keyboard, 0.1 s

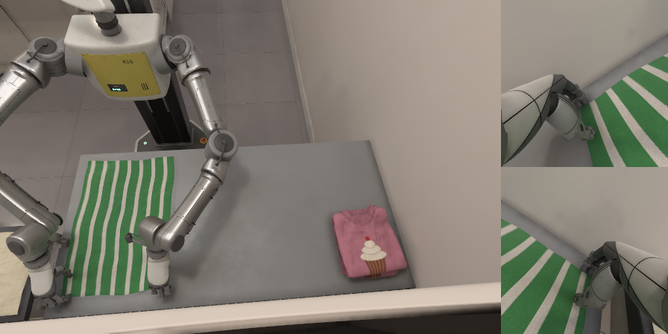R -592 1023 53, 5 100 -2, 7 -3 -100, 49, tips 13 18 134, 25 83 136, 6 83 136, -11 84 132. L -280 1023 78, -5 100 -3, -10 3 99, 49, tips 13 -18 134, 24 -83 135, 6 -83 136, -11 -84 131. Base. Camera 1844, 3 89 45, 100 -3 0

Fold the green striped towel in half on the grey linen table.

R> f1 w1 L> f1 s1 x1
